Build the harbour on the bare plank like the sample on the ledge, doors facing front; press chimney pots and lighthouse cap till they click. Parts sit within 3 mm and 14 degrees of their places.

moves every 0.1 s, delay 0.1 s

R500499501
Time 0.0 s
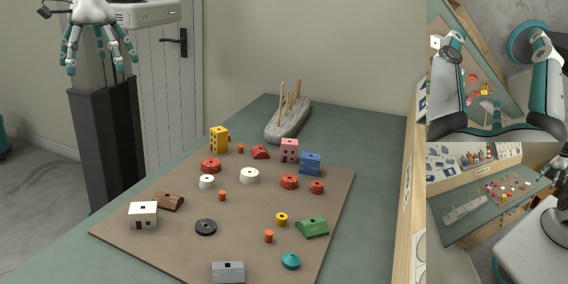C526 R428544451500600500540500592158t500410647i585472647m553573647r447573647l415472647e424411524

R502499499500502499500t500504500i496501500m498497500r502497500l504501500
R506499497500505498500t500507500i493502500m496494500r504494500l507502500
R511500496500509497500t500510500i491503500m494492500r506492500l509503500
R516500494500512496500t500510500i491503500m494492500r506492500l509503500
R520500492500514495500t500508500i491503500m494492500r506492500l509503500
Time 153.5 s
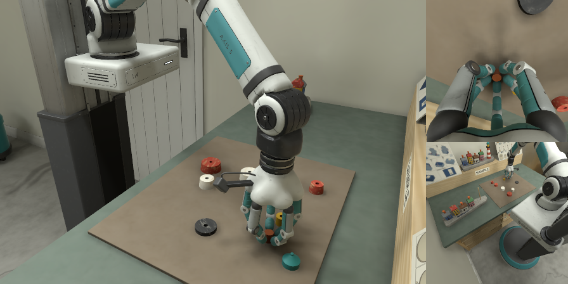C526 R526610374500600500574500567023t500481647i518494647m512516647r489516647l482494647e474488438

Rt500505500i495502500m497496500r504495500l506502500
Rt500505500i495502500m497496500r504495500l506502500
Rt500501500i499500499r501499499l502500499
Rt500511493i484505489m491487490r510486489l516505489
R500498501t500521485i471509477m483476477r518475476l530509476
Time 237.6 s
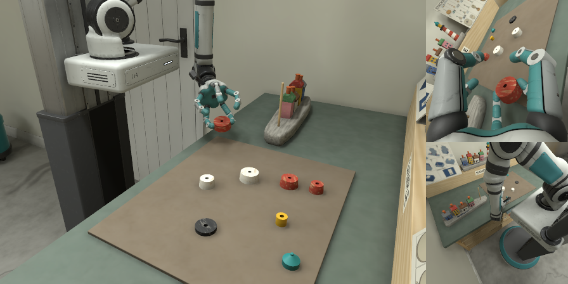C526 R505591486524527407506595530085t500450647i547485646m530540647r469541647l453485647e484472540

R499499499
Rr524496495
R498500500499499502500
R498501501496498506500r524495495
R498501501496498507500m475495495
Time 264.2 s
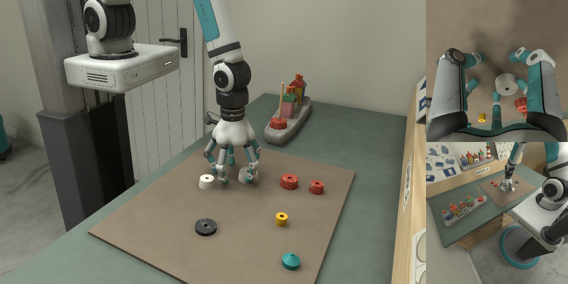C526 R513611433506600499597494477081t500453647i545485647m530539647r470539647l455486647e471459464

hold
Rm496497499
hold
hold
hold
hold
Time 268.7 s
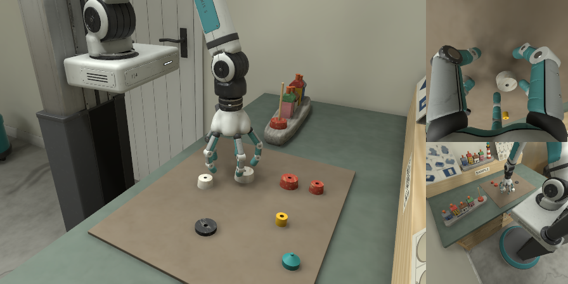C526 R511608438504600496578494437098t500443647i554482647m533546647r466546647l445482647e469455468

R499507500t500505500i495502500m497495500r503496500l505502500
R499504500t500509500i492503500m495493500r505493500l508503500
Rt500510500i490503500m494492500r506491500l510503500
Rt500502500i497501500m498497500r502497500l503501500
R499499500500501500500t500504499i493502499m496494499r505494499l507502499
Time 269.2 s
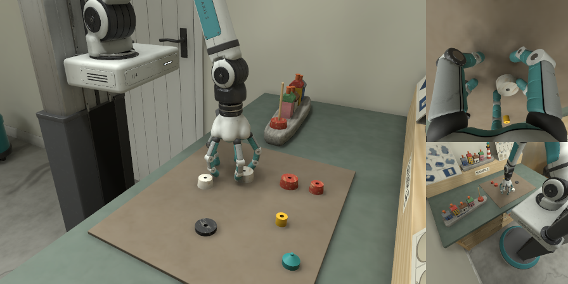C526 R511611438504600496578494438081t500452647i546485647m529539647r471539647l454485647e471457467

Rm495494499
Rt500506499i492503498m494493498r506493498l508502498
hold
Rt500503500
Rt500499501i504499502m498502501r503502501l497499502
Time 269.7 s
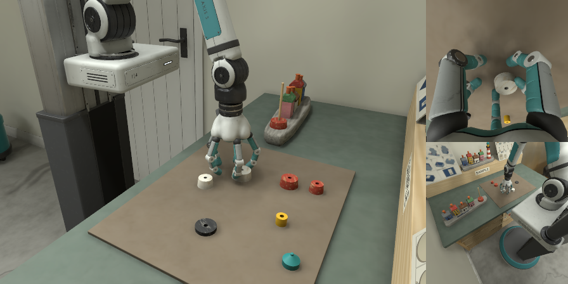C526 R511611438504600496577494437071t500458646i538488645m528533646r472533646l462487645e471457467

Rt500498501m497503501r503503501l496499502
Rr504503501
Rm496502500r504502500
Rm495501500
Rr505501500
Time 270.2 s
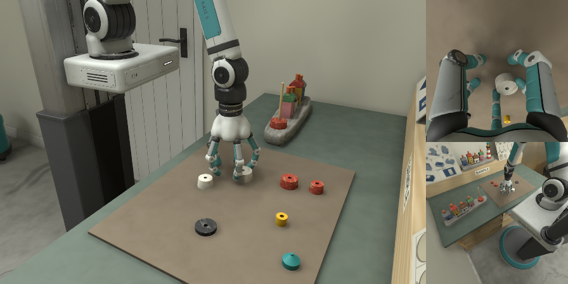C526 R511610438504600496577494437075t500456646i542487647m529537647r472537647l459486647e471457467

Rm494500500
R499499500r506500499
R499494500r506499499
R499488501m493498499r507498499
R501484504
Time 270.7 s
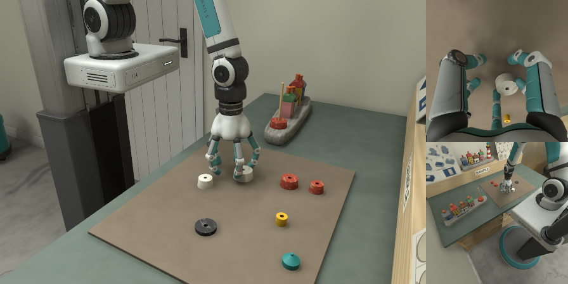C526 R511609438504600496577494437076t500456646i542487647m528538647r472538647l459486647e470456467

R502483507m493497499r507498499
R503486507m492497499r508498499
R502490505m492497498
Rm492497498r508497498
Rm491497498r509497498
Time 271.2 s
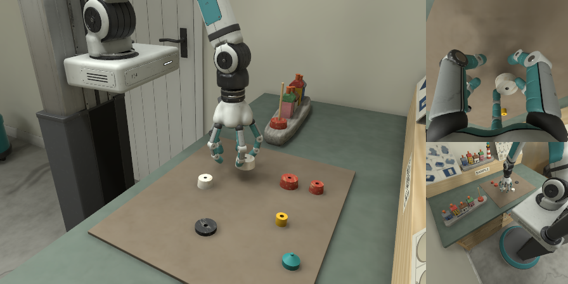C526 R512602441504600496577494437075t500456646i542487647m528537647r472537647l459486647e467452472

hold
hold
R500489501m490497498r510497498
R501478503
R505470511500499499500
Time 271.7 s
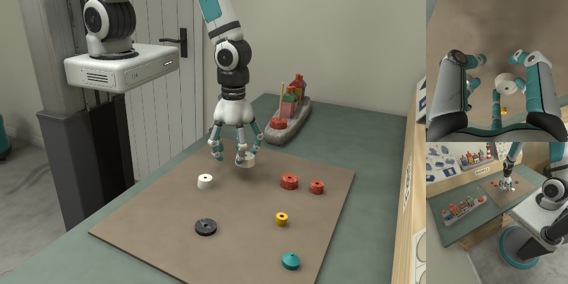C526 R513600441504600496577494437074t500456646i542487647m528536647r472536647l459486647e466451473

R509468520r511498498
R514465528500497500500m489498498
R517464534500496500500
R519465538500495500500r512498498
R520468539501495500500m488498498
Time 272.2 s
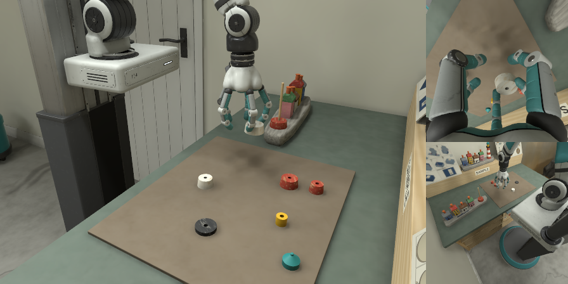C526 R520582455505600496580494441074t500456646i542487647m528536647r472536647l458486647e457443484

R521470540501495499500
R520471540500495499500r513497498
R521472541500495499500m488498497
R522474542501495500500m487498497
R522477543501495500500r513498498
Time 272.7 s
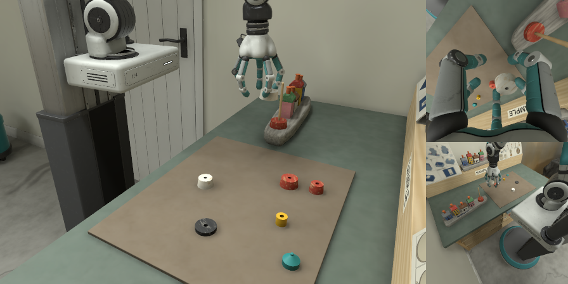C526 R531567477506600496585493448074t500456646i542487647m528536647r473535647l458486647e451440494

R522480544500495499500r514498498
R521485542500495499500m486498498
R518492537500495500500r514498497
R514501528501496500500
R510507519501498499500m485497497r515498497
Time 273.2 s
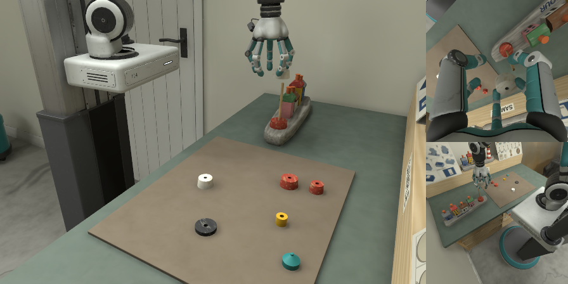C526 R543559499506600496590493456074t500456646i542487647m528536647r473536647l458486647e453440500

R505508510501499499500
R501505504
Rm484497497
Rr515499497
Rr516499497
Rm483497497
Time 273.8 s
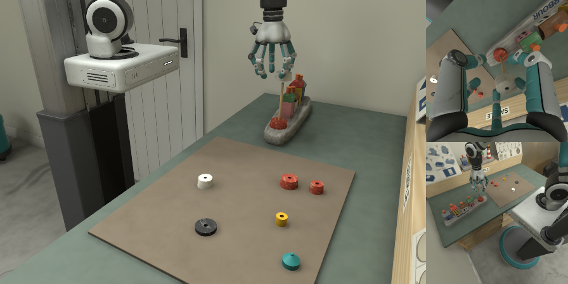C526 R545563503507600497590493458074t500456646i542487647m528536647r473535647l458486647e457442502

hold
Rm483496496
hold
R499499499m482496496r517499497
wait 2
R498499499m482497496
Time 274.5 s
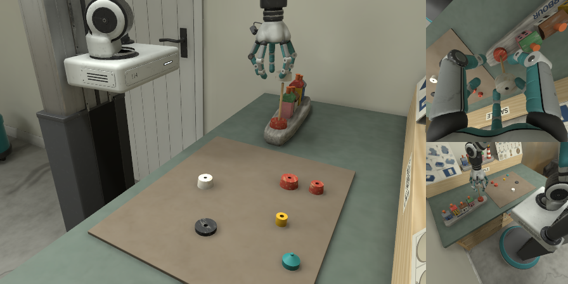C526 R545563503507600497590492458074t500456646i542487647m527536647r473536647l458486647e457442502

Rm481497496r518498496
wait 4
R499502500499500500500m480497496r519498496
R499505500
R499507500r519498495
R498509500m480496495
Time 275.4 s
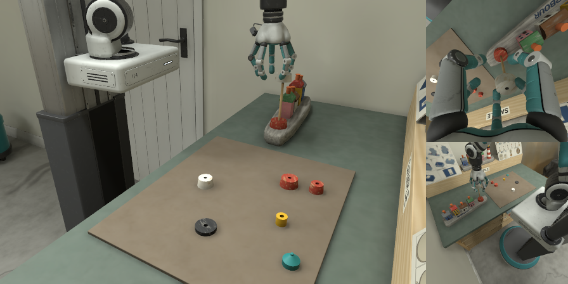C526 R545564503507600496590492458074t500456646i542487647m527536647r473536647l458486647e458442502

R498513500
R499517500499500499500m479496495r520498495
R499522499498500496500
R498526499496500492500
R497531499495500489500
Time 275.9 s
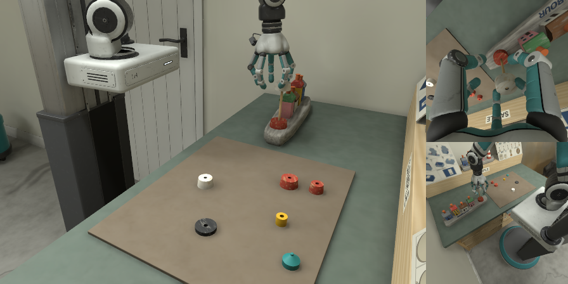C526 R545572503509599495590490458073t500456646i542487647m527536647r473536646l458486647e462444502

R497534500495500488500m478496495r520499496
R498534500496500491500
R498532500r521499496
R499528499m477496495
R499522499500500499500
